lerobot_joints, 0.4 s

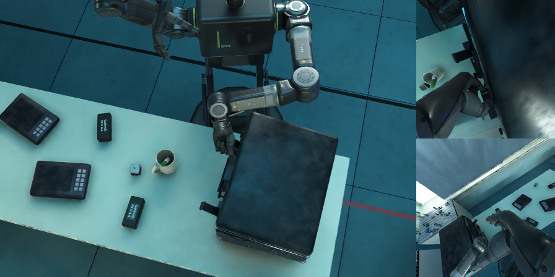R joints 163 39 -91 84 -66 110 -48, 321 -176 791, 46 62 -64, 48 -77 -41, 96, tips 15 -12 123, 21 106 124, 4 106 125, -13 107 122, -28 104 102. L joints 101 3 -95 88 70 -89 -91, 524 -41 342, 92 10 -39, 39 -4 92, 0, tips 17 -39 122, 16 -61 125, 7 -45 63, -10 -43 56, -22 -42 51. Torso joints 338. Camera 1208 -51 2073, -41 -4 -91, 3 100 -5
{"right_j1.pos": 162.9, "right_j2.pos": 39.4, "right_j3.pos": -90.6, "right_j4.pos": 84.1, "right_j5.pos": -65.8, "right_j6.pos": 109.6, "right_j7.pos": -47.7, "right_grip.pos": 100, "right_thumb_x.pos": 14.9, "right_thumb_y.pos": -12.0, "right_thumb_z.pos": 123.1, "right_index_x.pos": 21.1, "right_index_y.pos": 105.6, "right_index_z.pos": 124.2, "right_middle_x.pos": 3.9, "right_middle_y.pos": 106.3, "right_middle_z.pos": 125.3, "right_ring_x.pos": -12.6, "right_ring_y.pos": 106.7, "right_ring_z.pos": 121.6, "right_little_x.pos": -28.2, "right_little_y.pos": 104.3, "right_little_z.pos": 102.2, "left_j1.pos": 100.7, "left_j2.pos": 3.1, "left_j3.pos": -95.2, "left_j4.pos": 88.3, "left_j5.pos": 69.9, "left_j6.pos": -89.2, "left_j7.pos": -91.1, "left_grip.pos": 0, "left_thumb_x.pos": 16.6, "left_thumb_y.pos": -38.8, "left_thumb_z.pos": 122.3, "left_index_x.pos": 16.3, "left_index_y.pos": -61.4, "left_index_z.pos": 125.2, "left_middle_x.pos": 6.8, "left_middle_y.pos": -44.6, "left_middle_z.pos": 63.1, "left_ring_x.pos": -10.4, "left_ring_y.pos": -42.7, "left_ring_z.pos": 55.9, "left_little_x.pos": -22.0, "left_little_y.pos": -42.3, "left_little_z.pos": 50.7, "t1.pos": 338.2}

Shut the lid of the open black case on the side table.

{"right_j1.pos": 162.9, "right_j2.pos": 39.5, "right_j3.pos": -90.6, "right_j4.pos": 84.2, "right_j5.pos": -65.8, "right_j6.pos": 109.6, "right_j7.pos": -47.8, "right_grip.pos": 100, "right_thumb_x.pos": 14.9, "right_thumb_y.pos": -12.0, "right_thumb_z.pos": 123.1, "right_index_x.pos": 21.1, "right_index_y.pos": 105.6, "right_index_z.pos": 124.2, "right_middle_x.pos": 3.9, "right_middle_y.pos": 106.3, "right_middle_z.pos": 125.3, "right_ring_x.pos": -12.6, "right_ring_y.pos": 106.7, "right_ring_z.pos": 121.6, "right_little_x.pos": -28.2, "right_little_y.pos": 104.3, "right_little_z.pos": 102.2, "left_j1.pos": 99.0, "left_j2.pos": 0.9, "left_j3.pos": -97.6, "left_j4.pos": 86.6, "left_j5.pos": 68.7, "left_j6.pos": -89.7, "left_j7.pos": -92.0, "left_grip.pos": 0, "left_thumb_x.pos": 14.6, "left_thumb_y.pos": -41.7, "left_thumb_z.pos": 122.3, "left_index_x.pos": 18.1, "left_index_y.pos": -47.9, "left_index_z.pos": 120.5, "left_middle_x.pos": 6.7, "left_middle_y.pos": -44.6, "left_middle_z.pos": 63.1, "left_ring_x.pos": -10.6, "left_ring_y.pos": -43.0, "left_ring_z.pos": 55.8, "left_little_x.pos": -21.6, "left_little_y.pos": -42.3, "left_little_z.pos": 50.6, "t1.pos": 338.2}
